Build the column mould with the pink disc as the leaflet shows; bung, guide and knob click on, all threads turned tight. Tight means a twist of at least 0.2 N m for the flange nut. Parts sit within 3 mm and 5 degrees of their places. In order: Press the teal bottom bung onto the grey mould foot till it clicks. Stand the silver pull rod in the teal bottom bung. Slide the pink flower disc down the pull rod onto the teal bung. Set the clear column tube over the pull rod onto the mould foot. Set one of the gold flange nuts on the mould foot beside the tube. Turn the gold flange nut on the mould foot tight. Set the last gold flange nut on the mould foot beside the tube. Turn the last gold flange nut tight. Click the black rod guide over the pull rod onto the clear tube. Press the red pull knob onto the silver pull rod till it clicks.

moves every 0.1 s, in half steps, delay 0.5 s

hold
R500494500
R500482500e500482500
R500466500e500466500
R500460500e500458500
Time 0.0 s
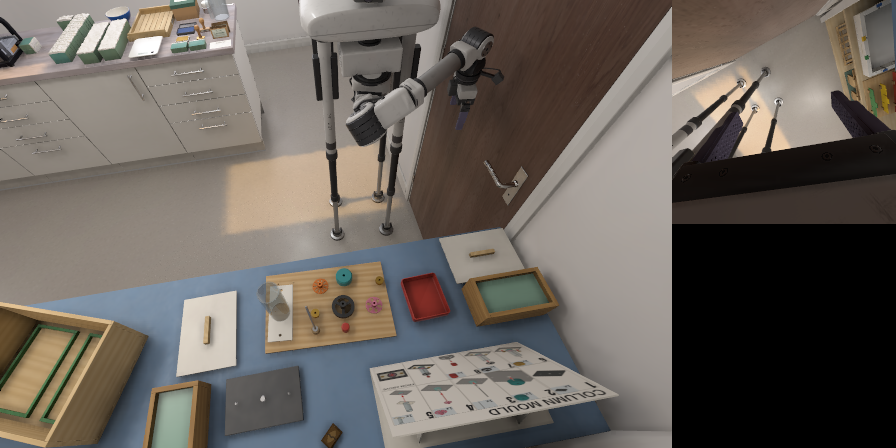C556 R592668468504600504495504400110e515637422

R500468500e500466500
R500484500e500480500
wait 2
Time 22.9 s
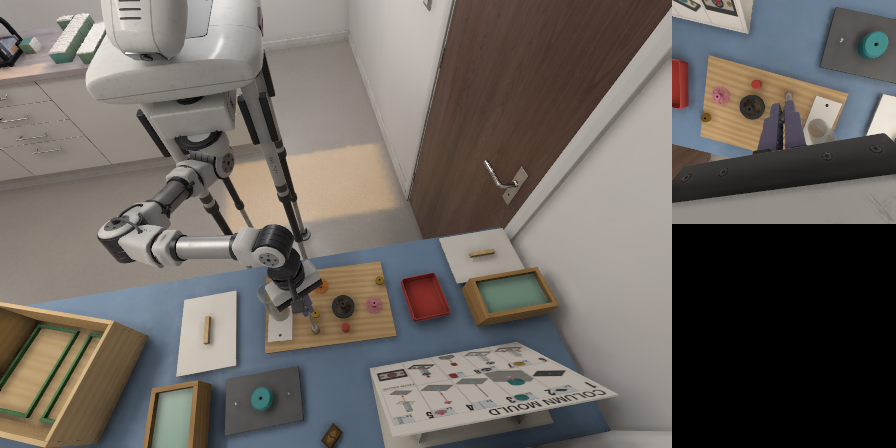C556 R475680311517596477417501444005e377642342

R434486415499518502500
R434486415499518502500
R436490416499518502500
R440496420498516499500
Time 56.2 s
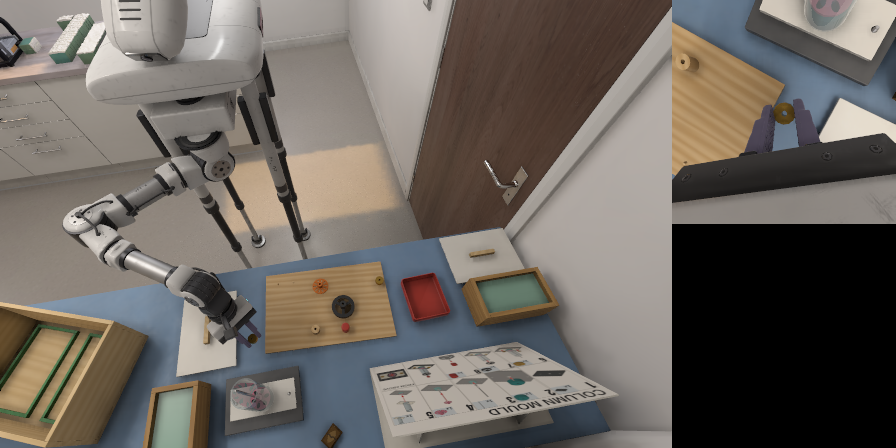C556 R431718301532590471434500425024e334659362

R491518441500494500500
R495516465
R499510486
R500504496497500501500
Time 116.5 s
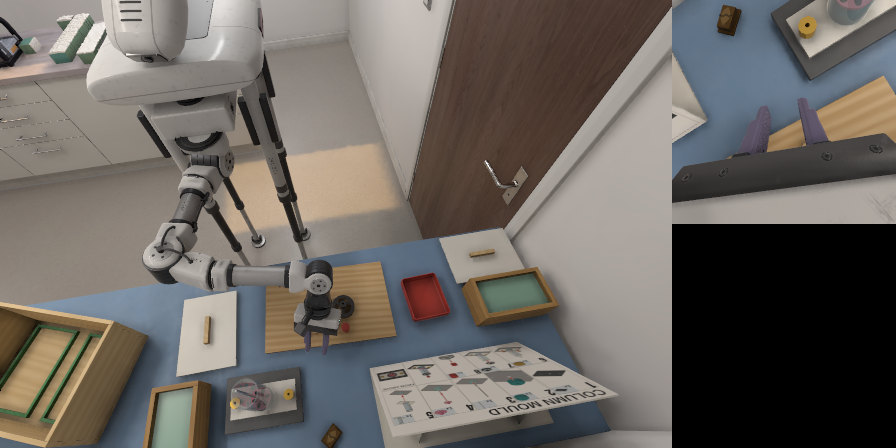C556 R478717297492585447401500515035e392660337

R524498542511464502500
R524496542510464503500
R523496544510464503500
R523496544510464503500
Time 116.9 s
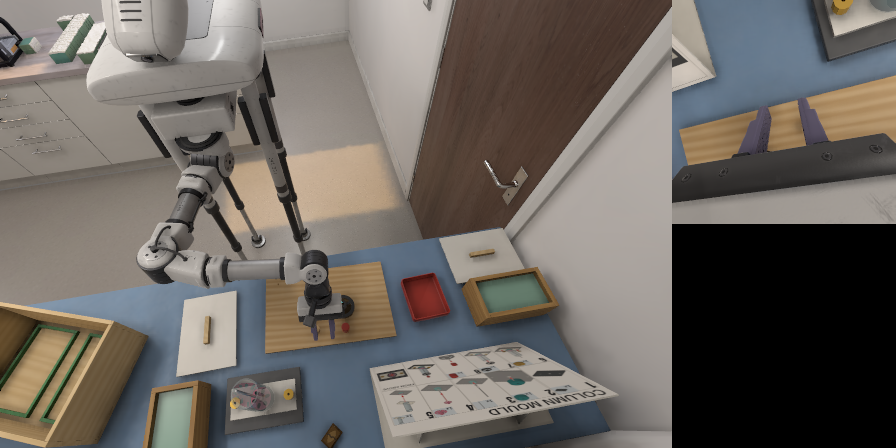C556 R483716306505588453401500489035e389660337

R523498544510464503500
R523498544509464505500
R522498541508464507500
R519498539508468507500
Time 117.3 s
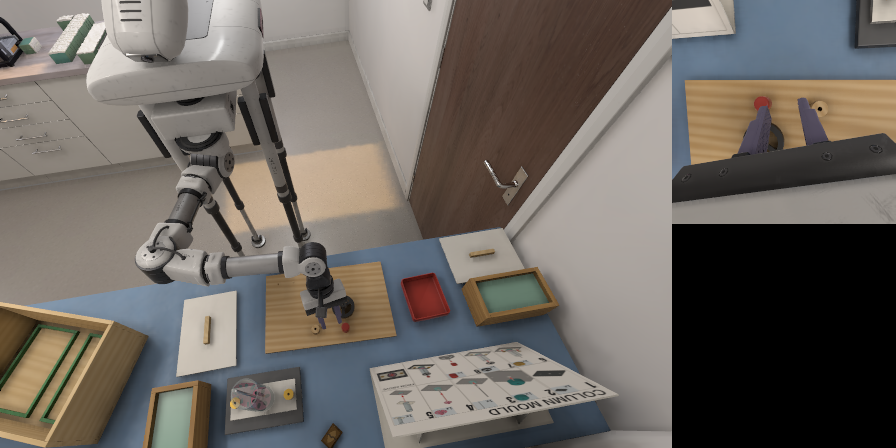C556 R488715314514591462407500464035e388660337

R515498530507476504500
R509498520503484502500
R504500509502492501500
hold
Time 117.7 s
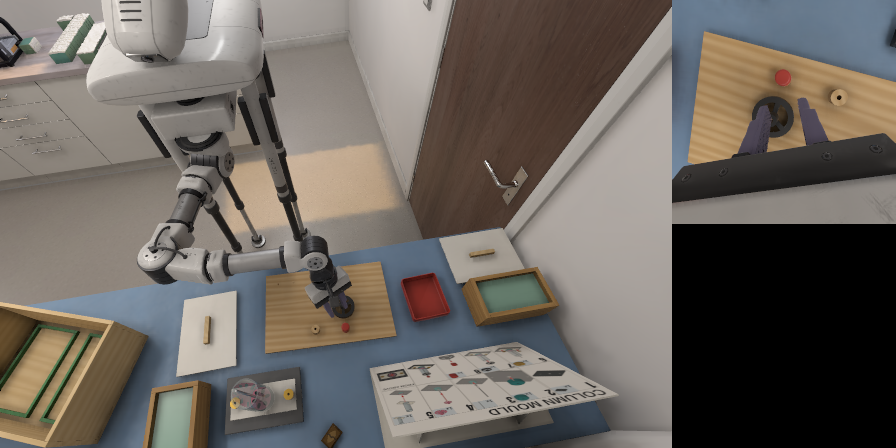C556 R492715324520594472419500441035e389661337

hold
hold
R501508498
R501518498
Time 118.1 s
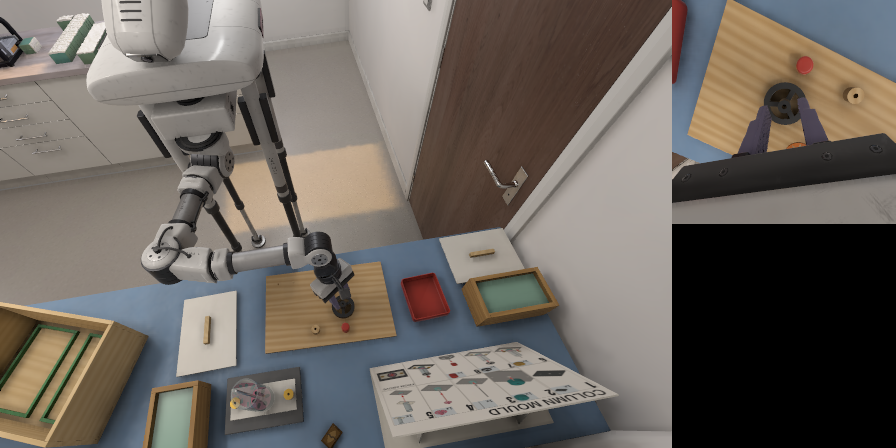C556 R495714329521595479429500429035e392661337

R502530501
R502540501
R502540501
R500534500
R500522500
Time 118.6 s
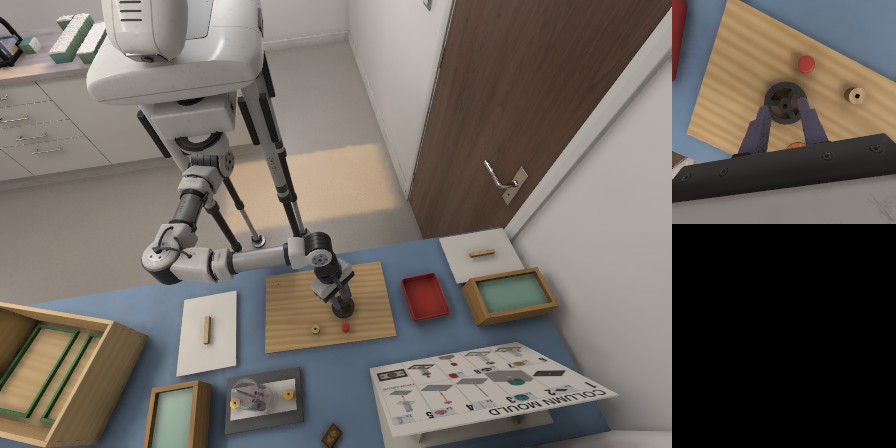C556 R495715329521596479430500429035e392661337

R500514500
hold
R500502500
hold
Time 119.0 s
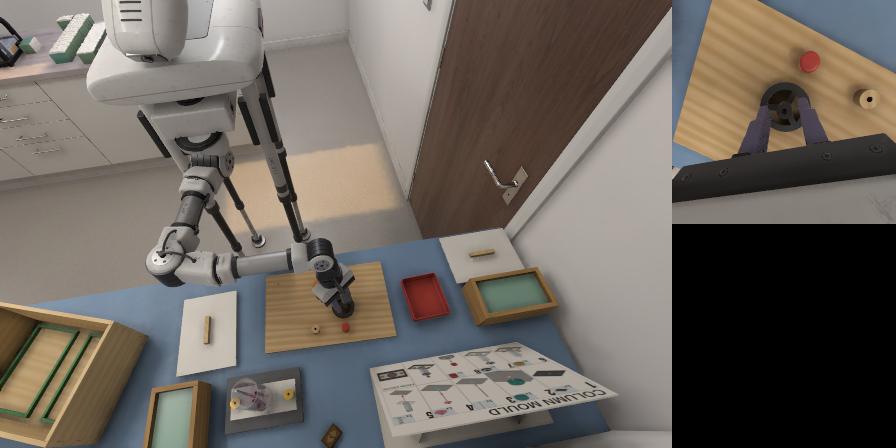C556 R495723329521596479430500429035e392665336

hold
R500500500500498500466
hold
R500500500500500500500
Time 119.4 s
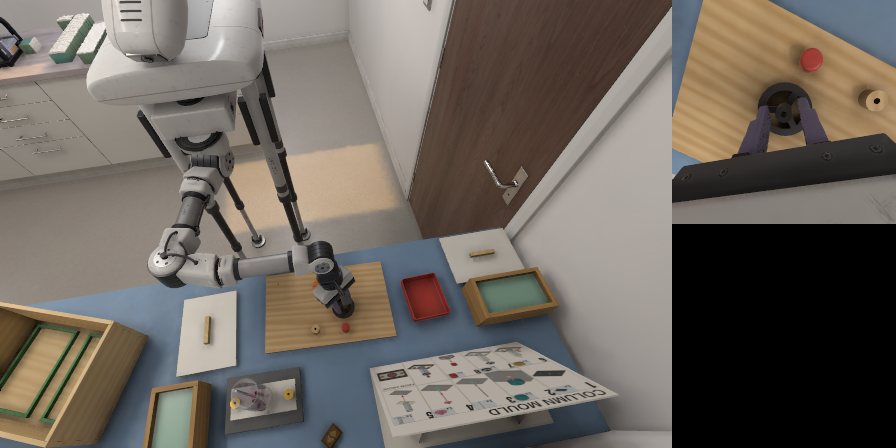C556 R495726329521596479430500429035e392666336

hold
hold
hold
hold
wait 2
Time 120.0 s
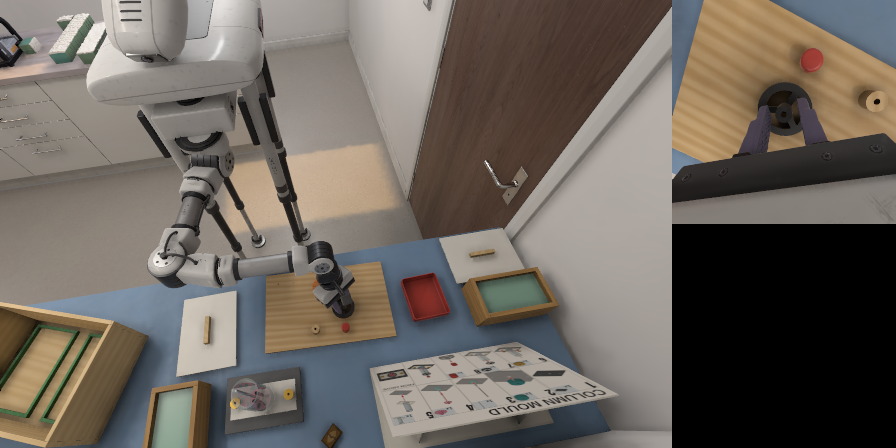C556 R495726329521596479430500429026e392666336

hold
R500490500
R498478496
R489456487500504500500
R479438476500508500500
R463426460500512500500
R451426445500514500500
R444428434500518500500e461474507
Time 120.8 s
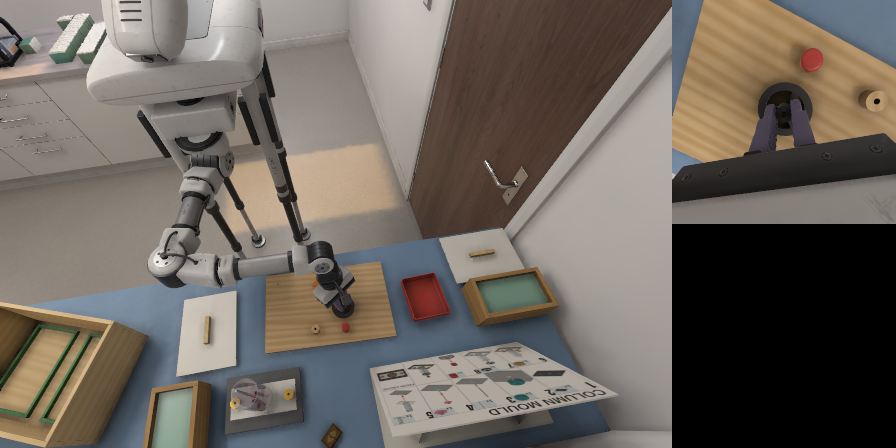C556 R495725329521596479430500429018e392666336

R443430431500518500500
R441432430500518500500
R440432432500520500500
R440432432500520500500
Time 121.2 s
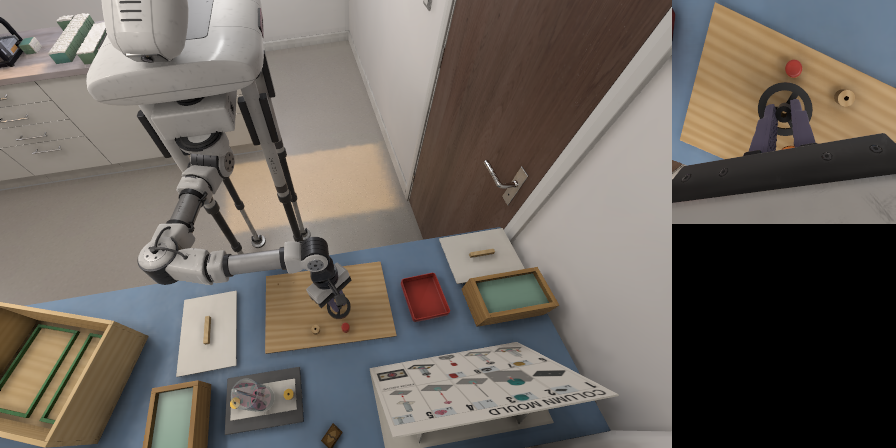C556 R491714324520595478427500432018e389660337

R440430432499518502500
R441430430499518502500
R440432432500520500500
R440432432500520500500
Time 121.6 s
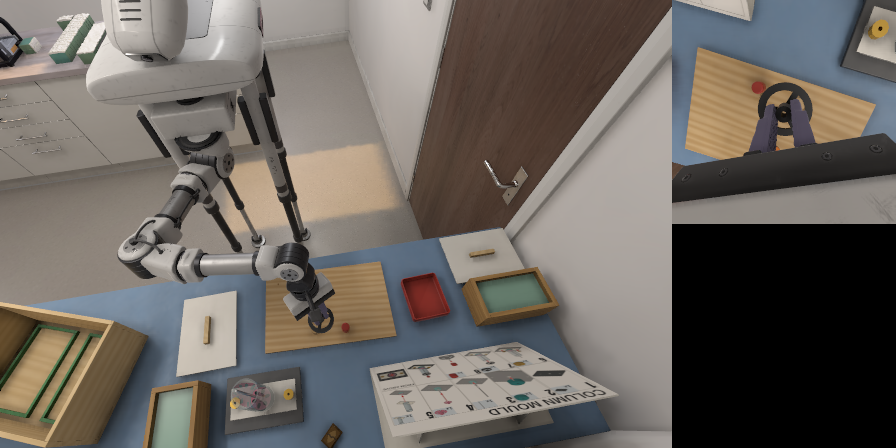C556 R480699311518595476419500442018e380654339

R440432432499520502500
R444434434499518502500
R446440438500518500500
R459456452498514499500
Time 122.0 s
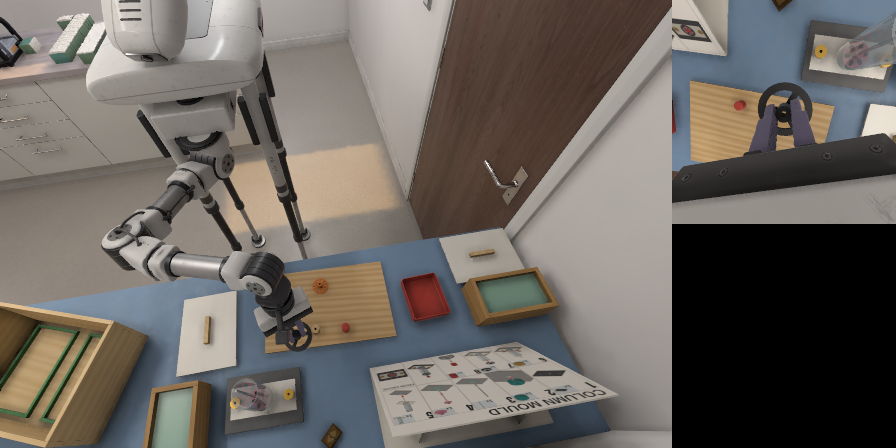C556 R467685297514596474412500453018e375648341

R472472469497508501500
R486488485499504502500
hold
hold
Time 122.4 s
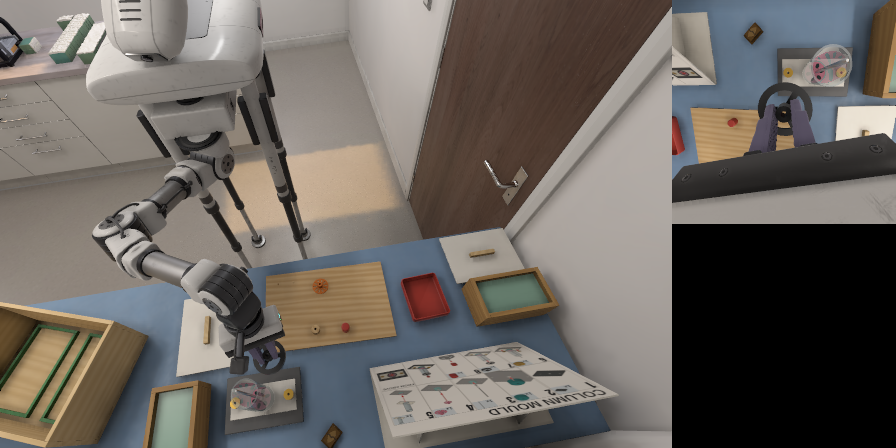C556 R455671283510596473406500466018e374641343

R500500500
R498500499
R493500491
R487504483
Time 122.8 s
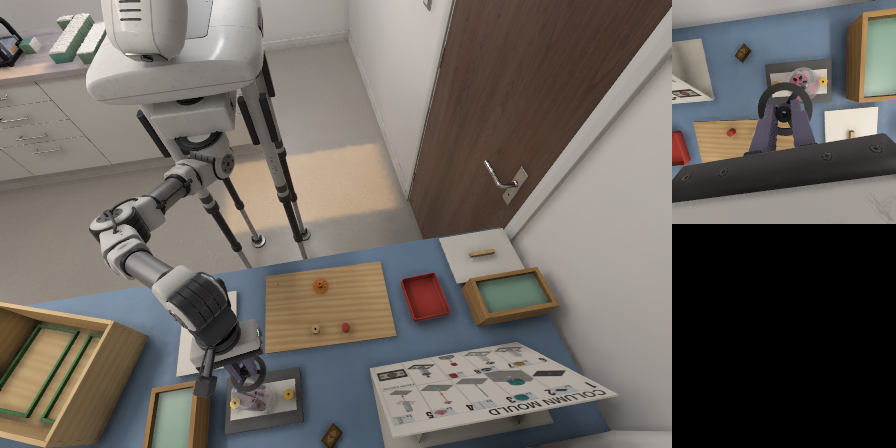C556 R449664276509595471404500472018e375638344

R477506472
R471510467
R473512470
R483516481
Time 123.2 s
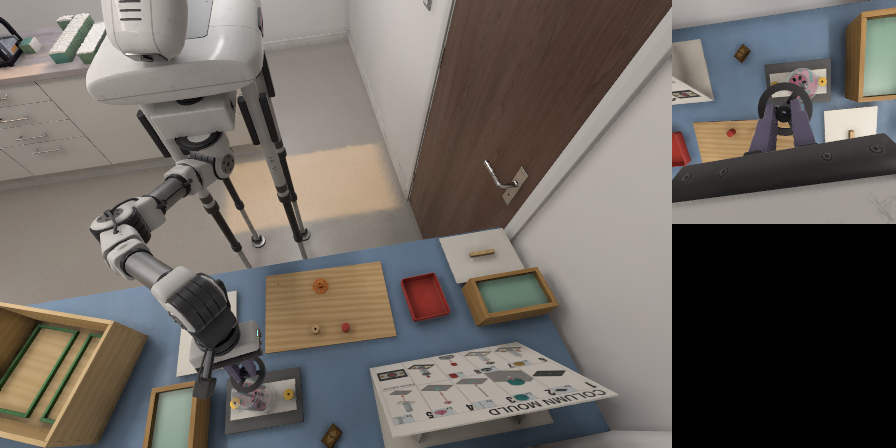C556 R449664276508596472404500472018e375638344

R493518491
R497518498
R500520500
R500520500
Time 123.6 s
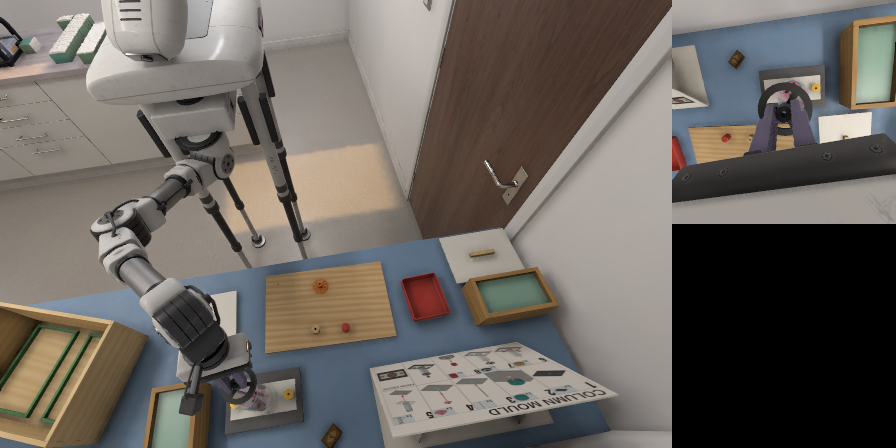C556 R444666270508596472404500472018e375639344

R500516500
R500510500
R500506500
hold
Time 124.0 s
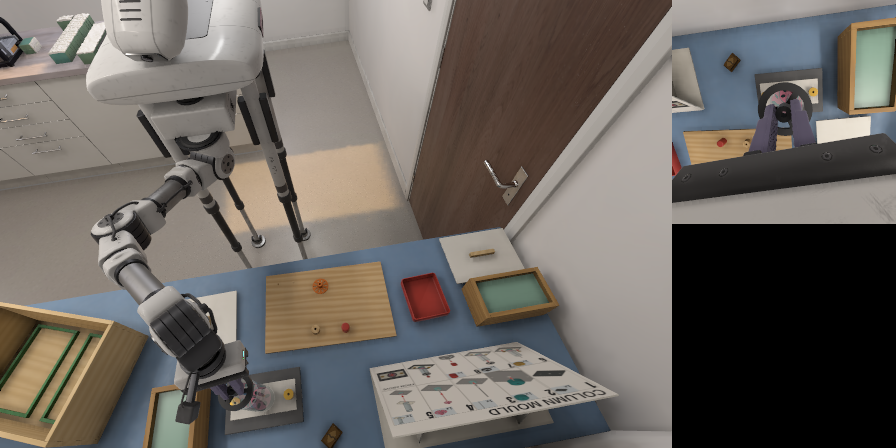C556 R442669268508596472404500472018e374641343

hold
hold
R500506500
R500516500
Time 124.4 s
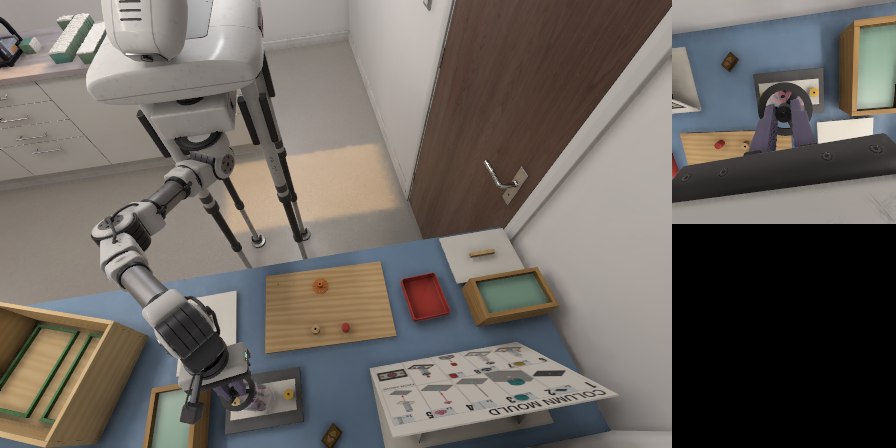C556 R442672268508596472404500473018e373642343

R500530500
R502538501
R502538501
R500532500
R500528500
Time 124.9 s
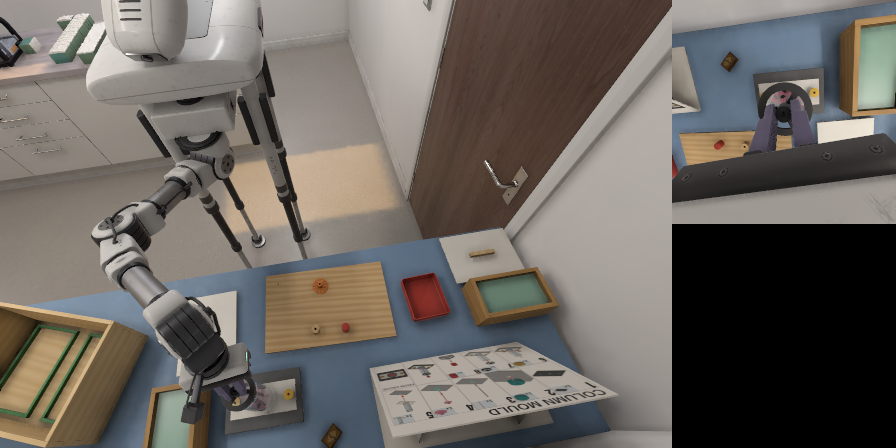C556 R442673268508596472404500472018e373643343

R500524500
R502522501
R502526501
R502532501
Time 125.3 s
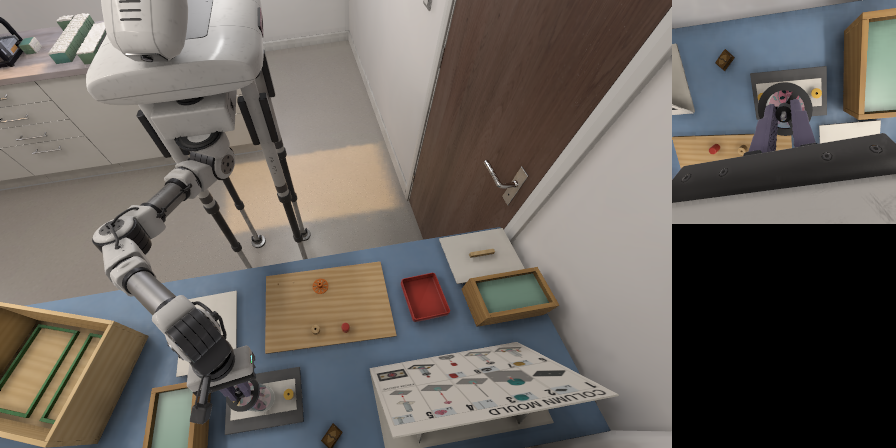C556 R443680268508596472404500473018e371646343

R500534500
R502530501
R502524501
R502514501
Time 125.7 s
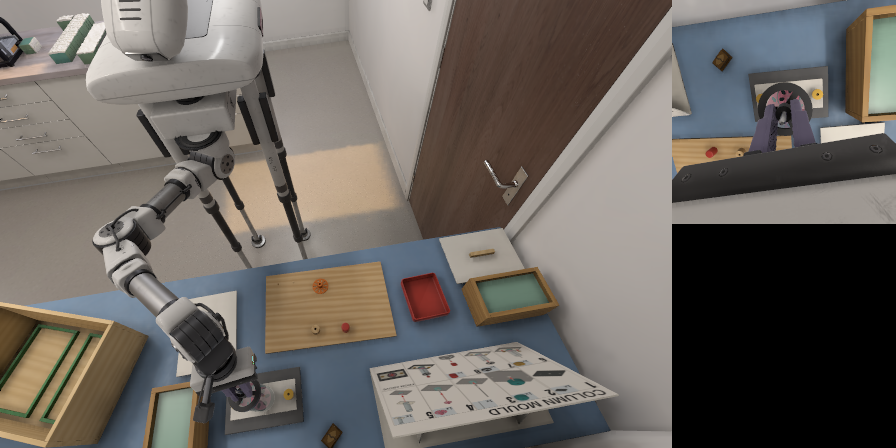C556 R442683268509595470404500473018e370648342

R502504501
R502498501
R502494501
R502492501
hold
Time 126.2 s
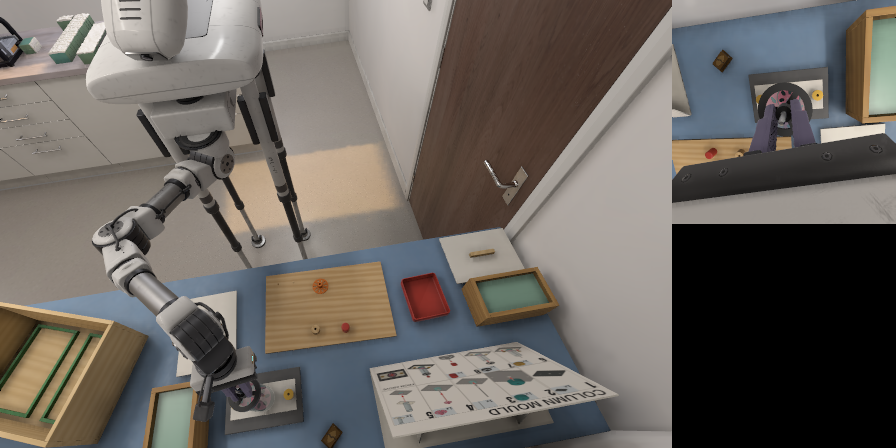C556 R442683268509595470404500473018e370648343

hold
R502492501500498500518
hold
hold
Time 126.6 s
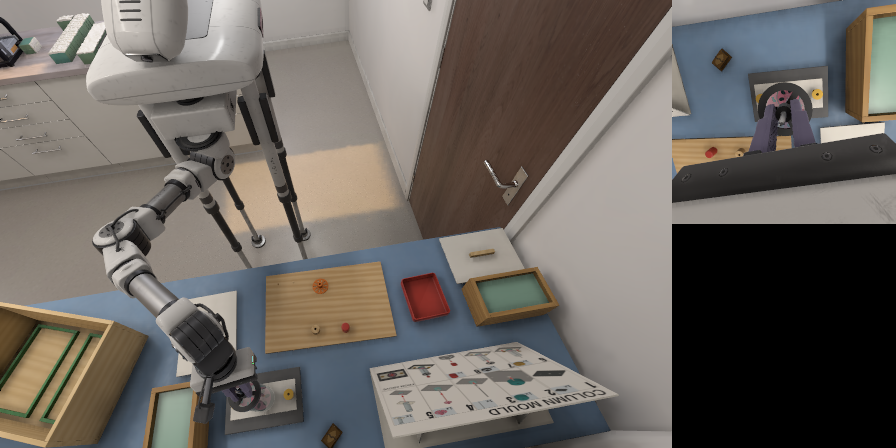C556 R442683268508595471404500473018e370648343

hold
hold
hold
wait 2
R499486502
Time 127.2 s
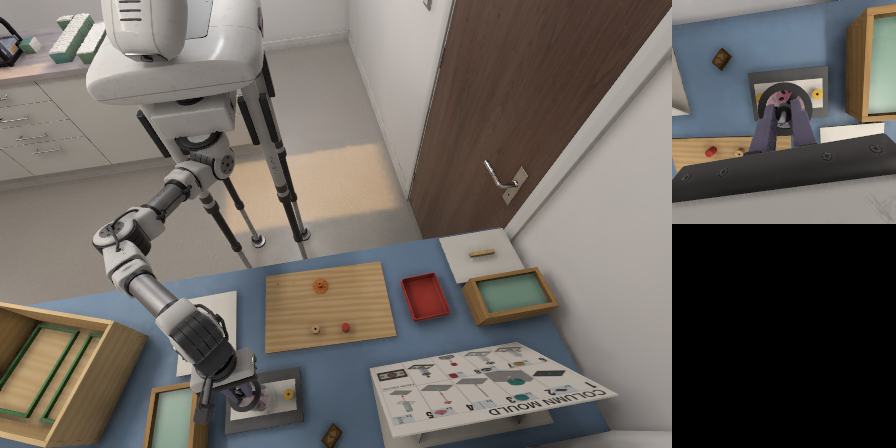C556 R443683268509595471404500472025e370648343

R500470504e504492500
R505446512
R515432523500498500500
R537438536500492500500
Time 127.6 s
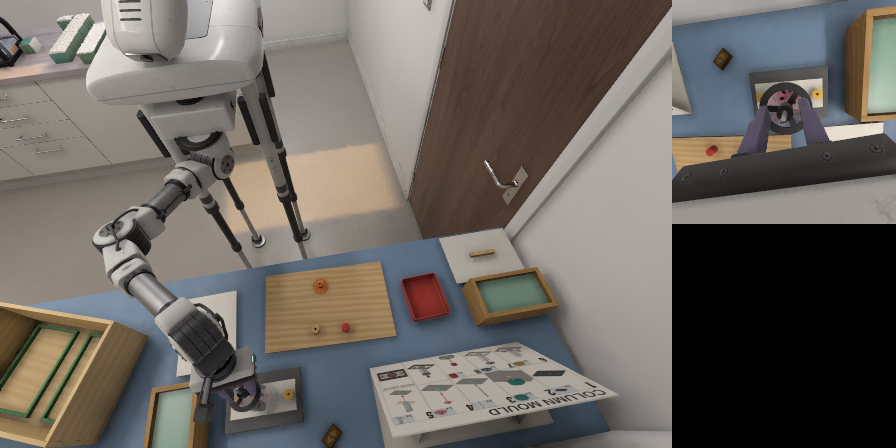C556 R443682268509595471404500472036e370647343

R559464549500486500504
R573506557498482499500
R576540559498482499500
R575566558500482500500
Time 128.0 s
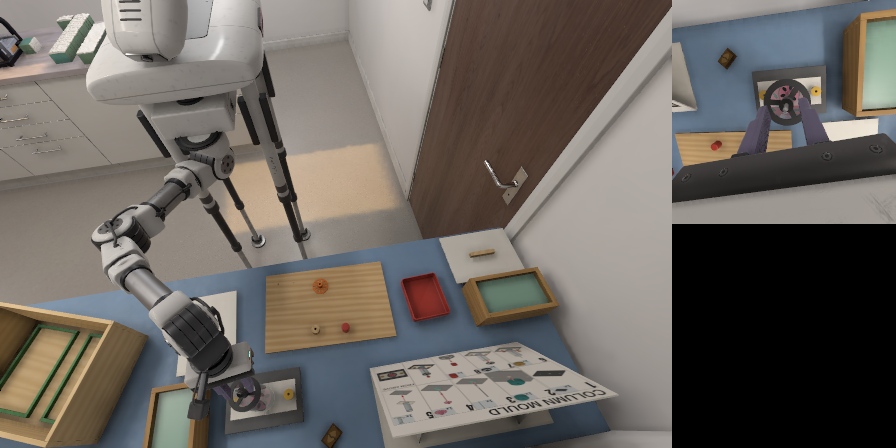C556 R443675270509595472404500472036e371645343

R572576555500482500500
R571580554500484500500
R571580556500484500500
R571580556500484500500
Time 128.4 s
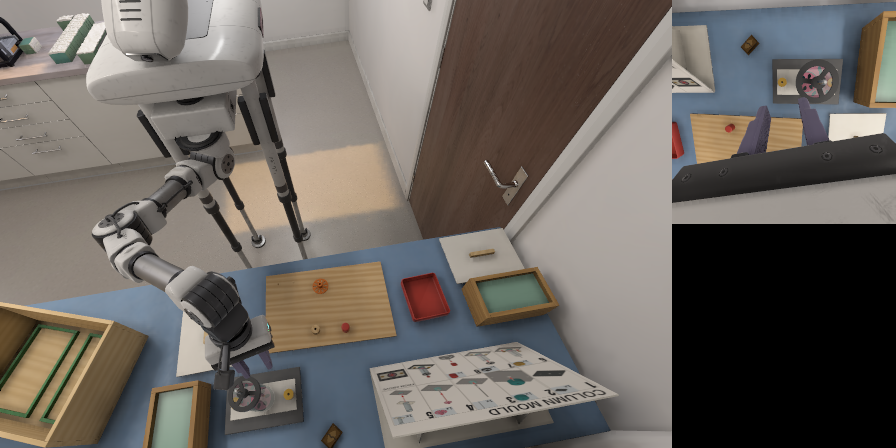C556 R455670280512595472407500462036e374641343

R571580556501484498500
R570580555499484497500
R570578555499482497500e539546488
R568576554500482500500
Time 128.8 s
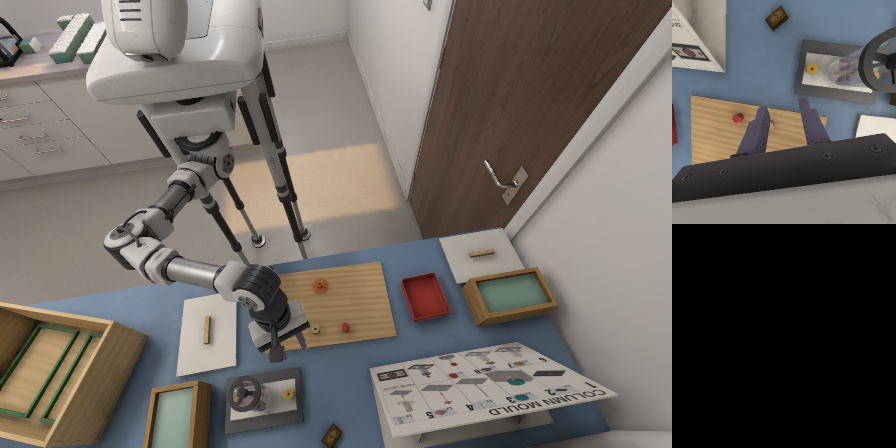C556 R470685292515595473412500452040e378647341

R563572551500484500500
R548556540498488499500
R531538526
R514520511500498500500
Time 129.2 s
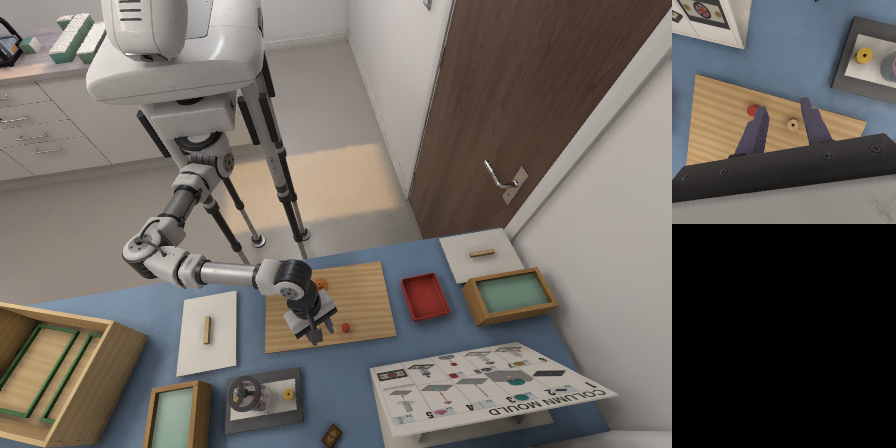C556 R484702303518595474419500442040e384654338

hold
R500500500
hold
R500500500
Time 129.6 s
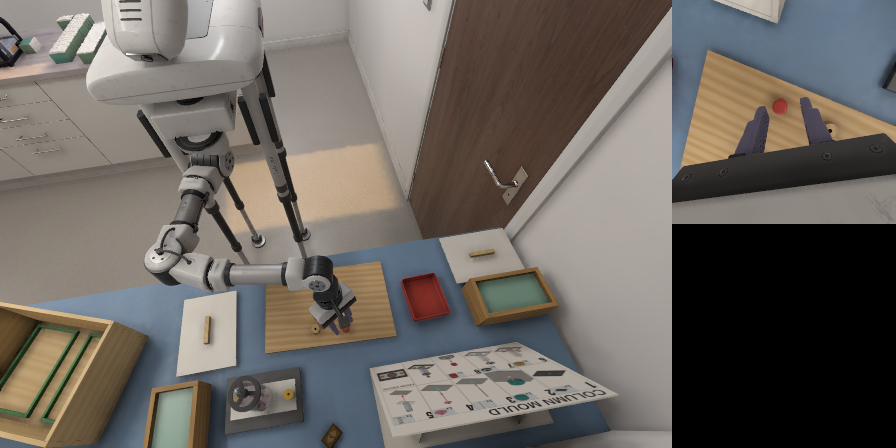C556 R496715312521595476425500434040e393662337

R500506500
R500516500
R500530500
R500540500
R500540500
R500534500
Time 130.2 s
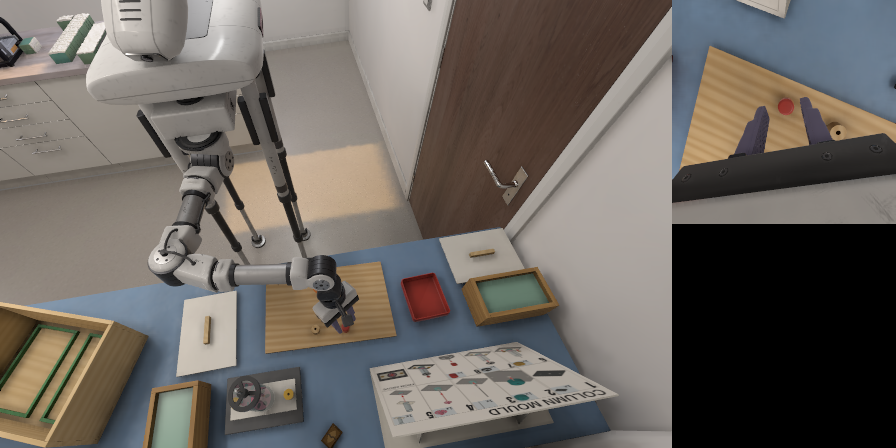C556 R497717313521595476425500434040e394663336

R500522500
R500514500
hold
R500502500
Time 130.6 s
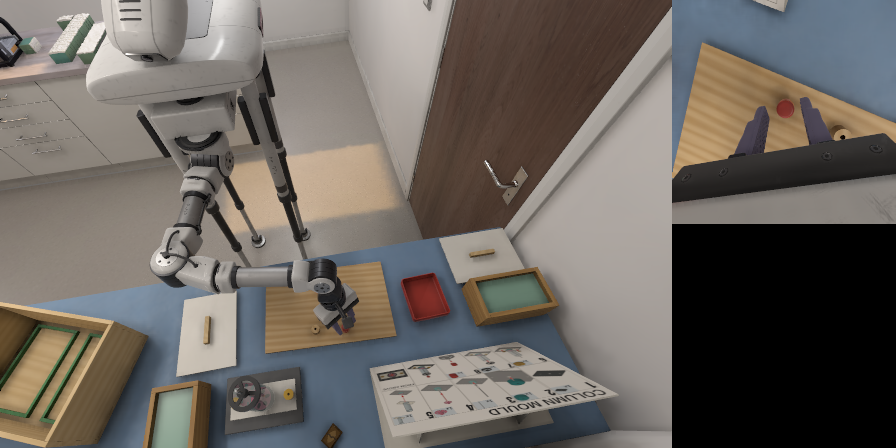C556 R497722313521595476425500434040e394666336

hold
hold
R500500500500498500460
hold
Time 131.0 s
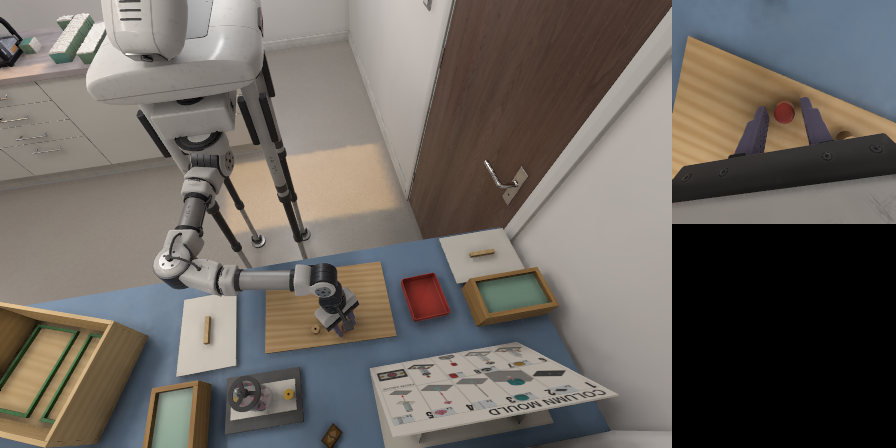C556 R497727313521595476425500434040e395668336

hold
hold
hold
hold
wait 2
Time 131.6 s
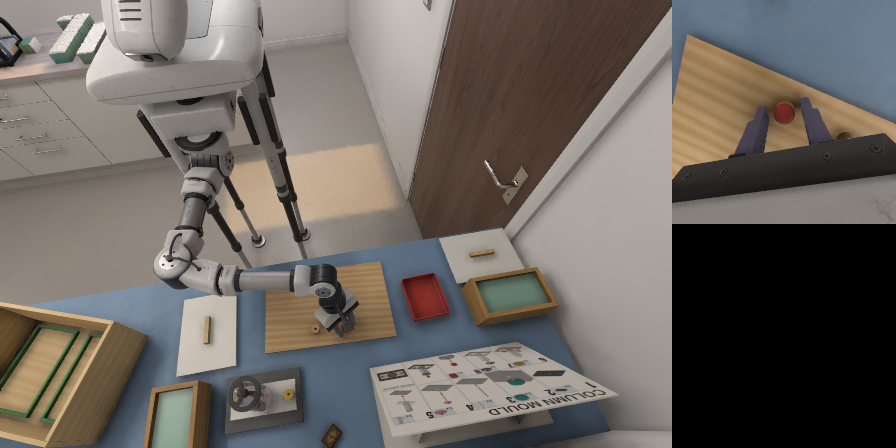C556 R497728313521595476425500433040e394669336

R498490499
R495480497500502500500
R482460487500506500500
R468444476501508498500
R451430464501510498500
R442424456500514500500
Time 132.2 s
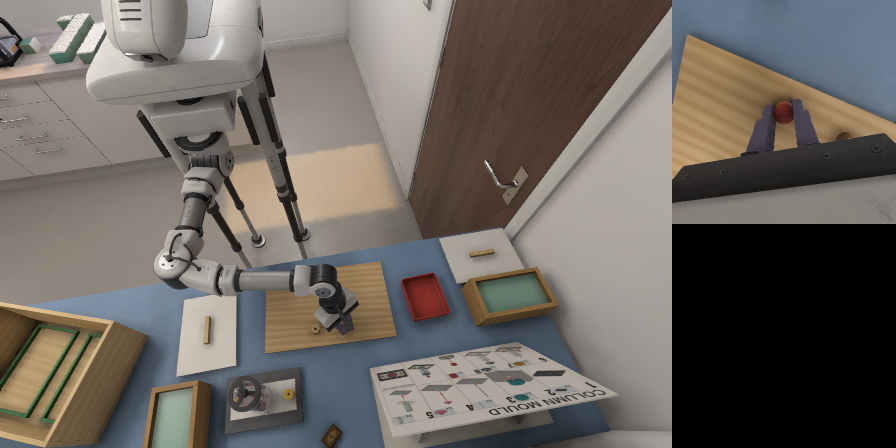C556 R497728313521595476425500433022e394669336

R437422453500516500500
R437424453500516500500
R435424452500514500500
R436424451499514502500
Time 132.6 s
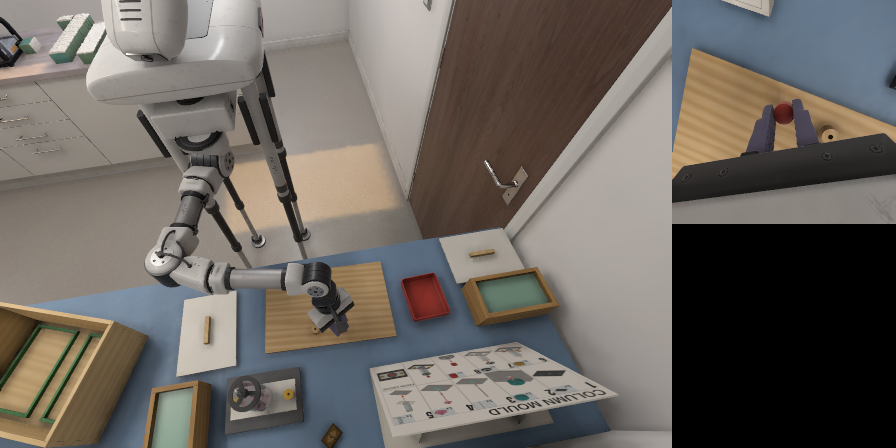C556 R492718310521595475423500436022e391665336

R436422451499516502500
R435422452500516500500
R435422452500516500500
R435424452500516500500
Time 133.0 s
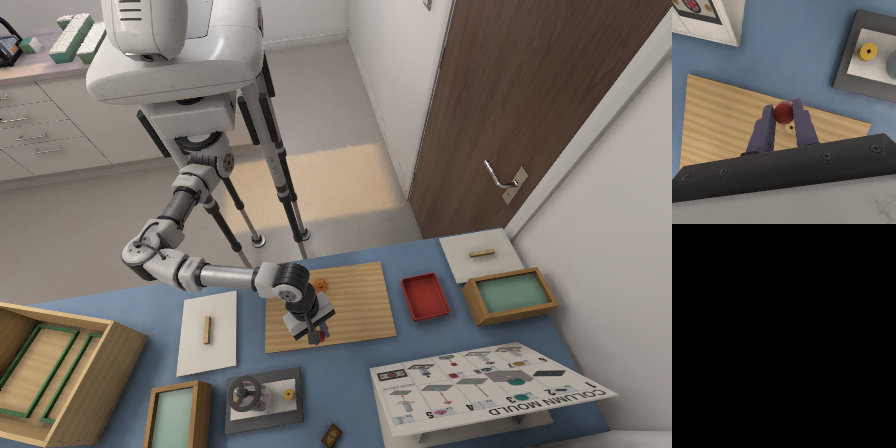C556 R480703300518595473416501445022e382657338

R435424452499516502500
R434428451499516502500e487474511
R434438451500514500500
R434456451500514500500
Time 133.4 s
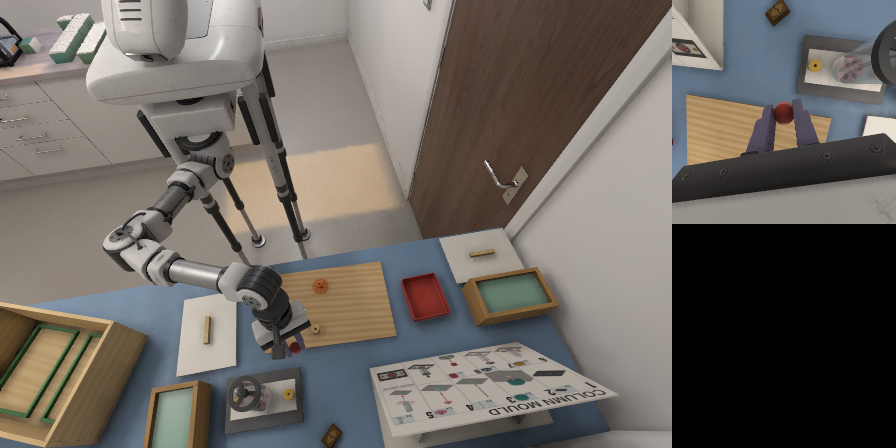C556 R466687290515595471411501454022e375649341

R446476461500512500500
R462488473500510500500
R480496486
R492500493499502502500
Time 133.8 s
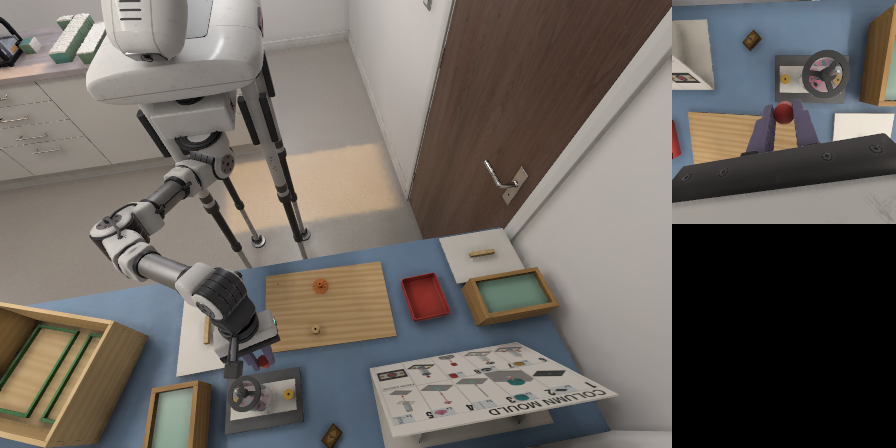C556 R453671281512595470407500464022e372643343

hold
hold
R501502494
R499504486
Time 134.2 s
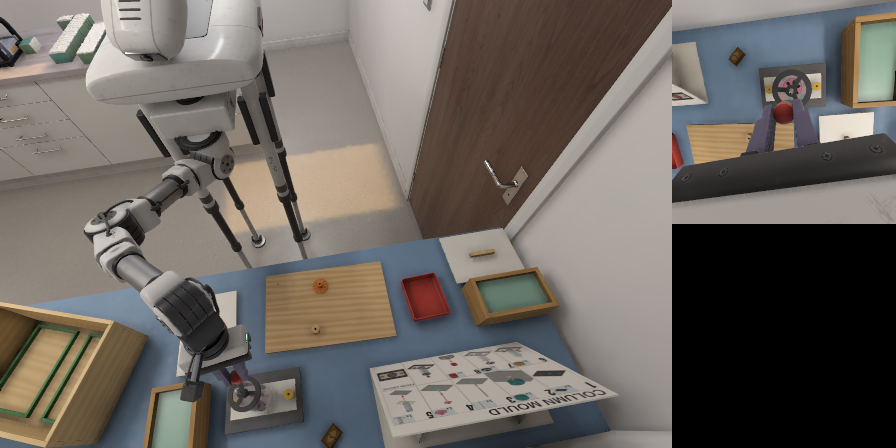C556 R443667274510595469404501472022e370640345

R499508478
R497510477
R499512483
R501514491
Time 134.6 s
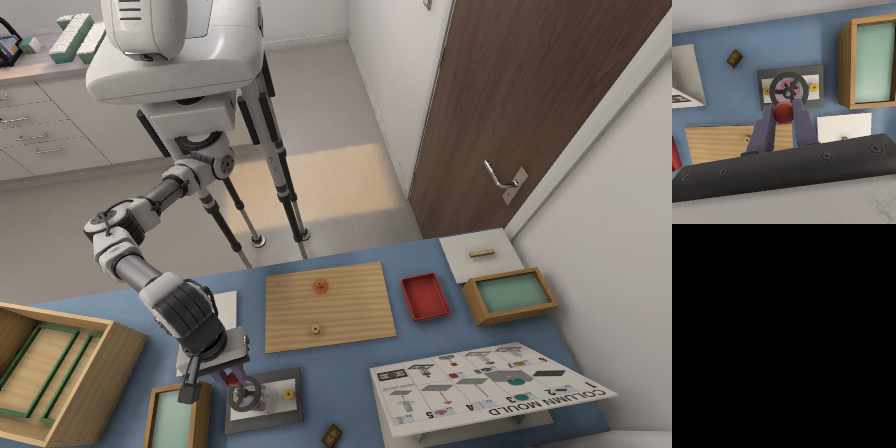C556 R443667273509595469404500472022e370640345

R500516496
R498514499
R498512499
R500508500
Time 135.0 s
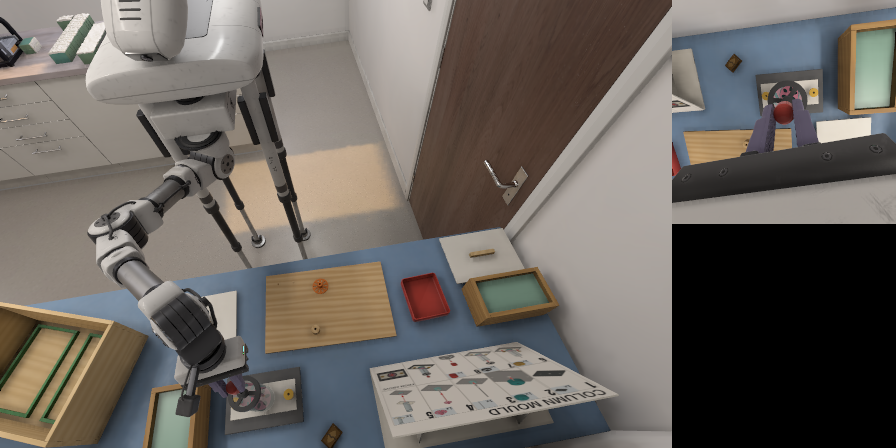C556 R442668269509595469404500472022e372641344

hold
hold
hold
R500504500
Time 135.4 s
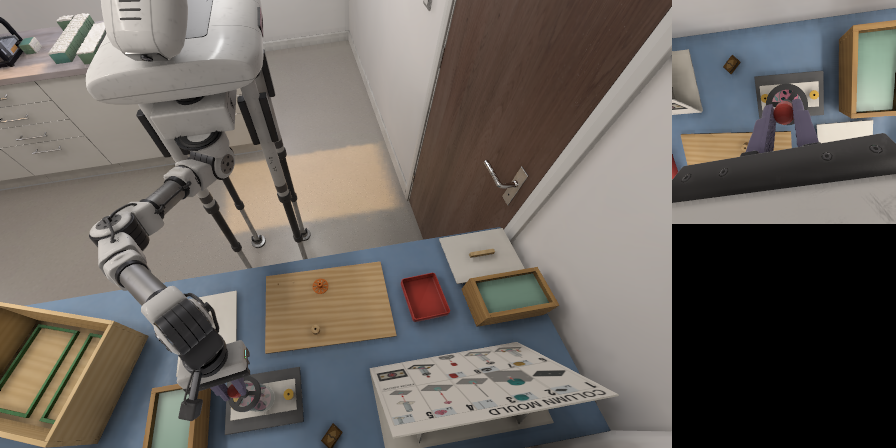C556 R442671268509595469404500472022e372643343

R500508500
R500514500
R500522500
R500528500
R501532498
R501528498
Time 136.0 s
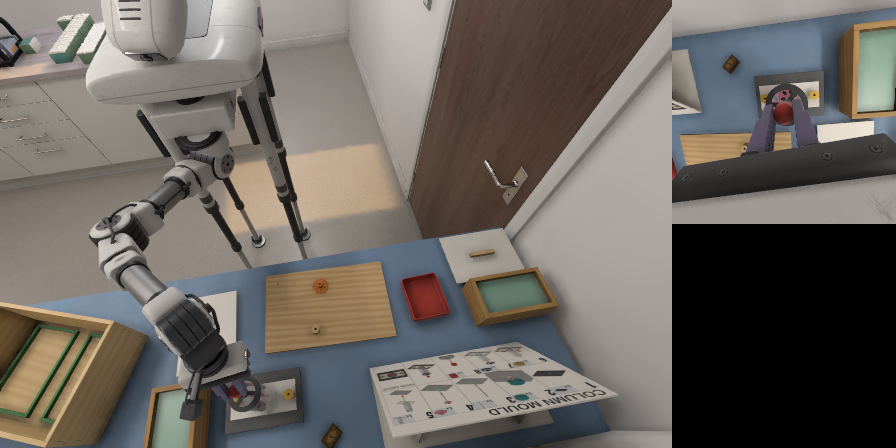C556 R442672268509595469404500472022e371643343

R499522497
R499510497
R499500497
R501492498
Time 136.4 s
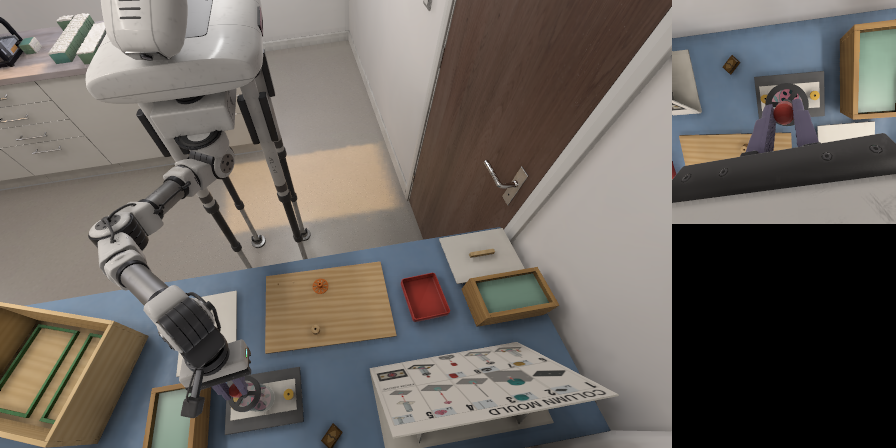C556 R442673268509594468404500472022e371644343

R500488500
R502488501
hold
hold
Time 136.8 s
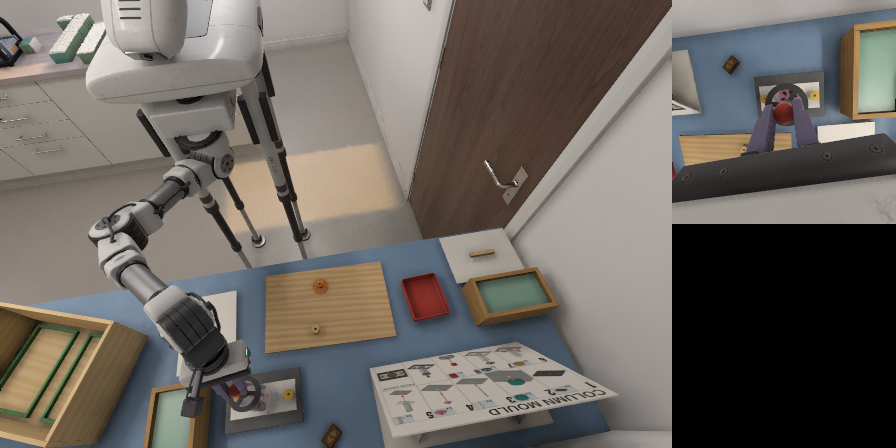C556 R442673268509594468404500472022e371643343

hold
R500502500501500498500
R500504500
R500508500
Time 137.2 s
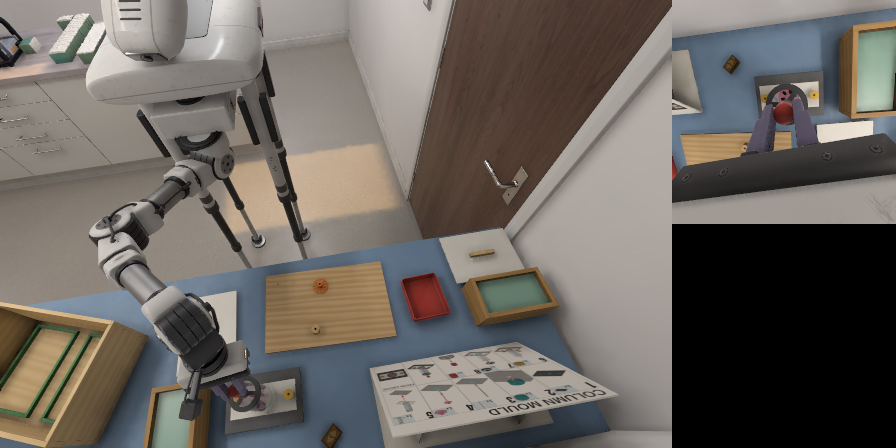C556 R442671268509595469404500472022e372642343

R500510500
R500510500
R500506500500500500528
hold
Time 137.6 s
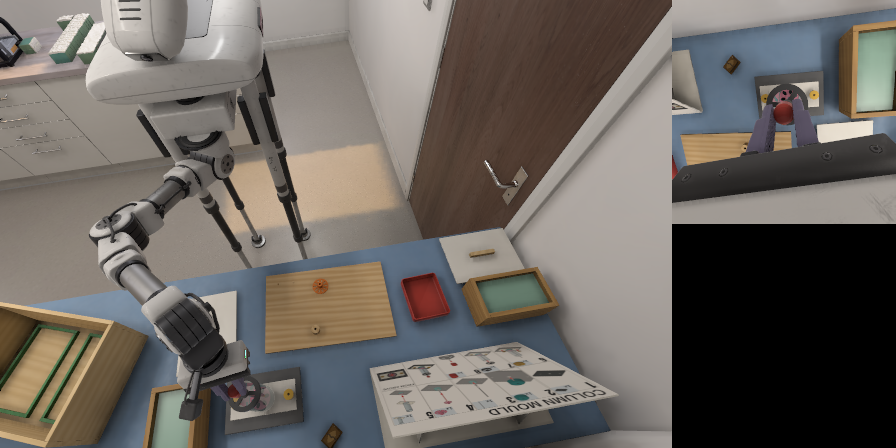C556 R442671268509595469404500472022e372642343

hold
R500504500
hold
hold
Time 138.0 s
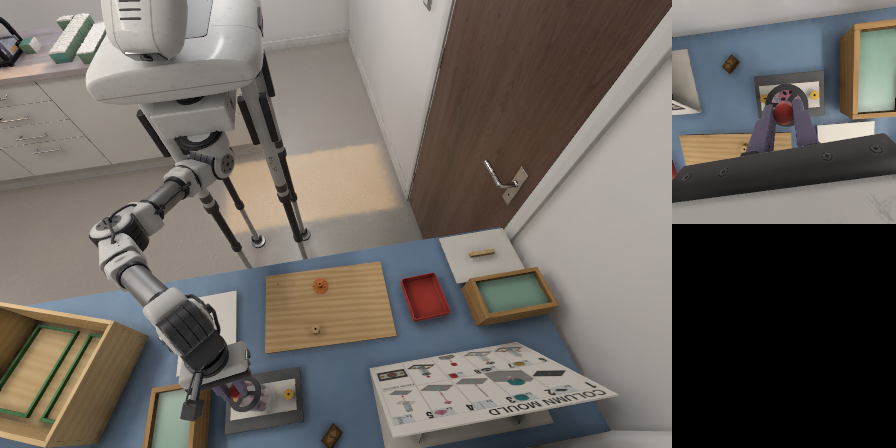C556 R442673268509595469404500472022e371643343

R500498500
R499488502
R500474504
R498452511
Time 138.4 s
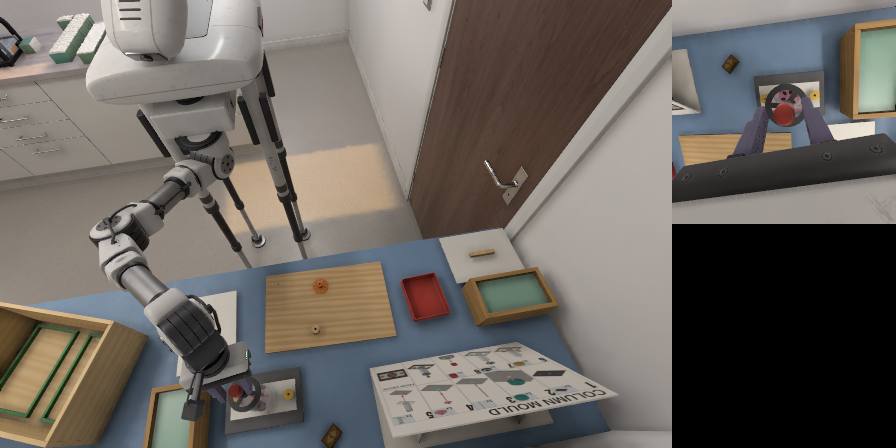C556 R442673268509595469404500472049e371643343

R495438520
R488436540
R482446557
R477458570
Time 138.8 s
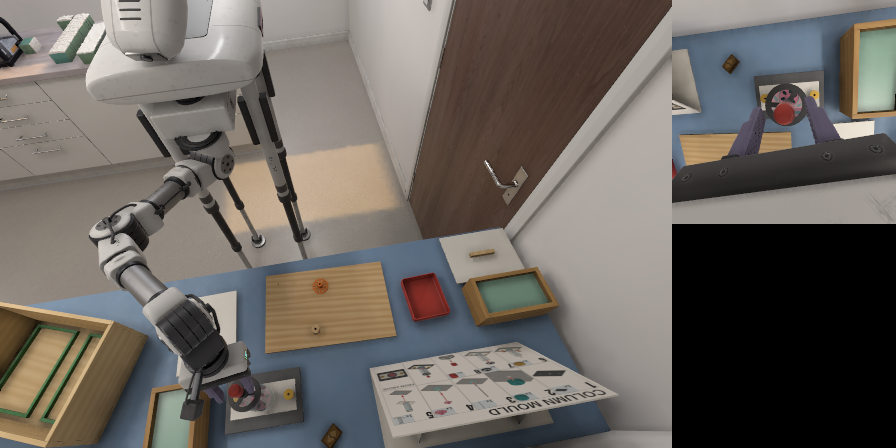C556 R442672268509595469404500472050e371643343

R478468573
R483478560
R490486541
R495494520
